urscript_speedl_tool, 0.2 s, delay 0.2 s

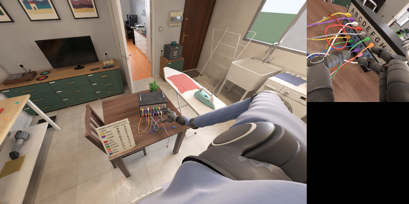R 81 855 719, -63 42 65, 46 -46 75, 37, tips 0 -32 169, 15 46 178, -15 10 163. Base. Camera 1738, 0 69 72, 100 0 0

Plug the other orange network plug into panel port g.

speedl(in_tool([0.000, 0.000, 0.000, 0.00, 0.00, 0.00]), a=5)
rq_move(161)
set_thumb([0.000, -0.022, 0.013])
set_index([0.000, 0.000, 0.000])
set_middle([0.000, 0.043, 0.015])
set_base([0.000, 0.000, 0.00])
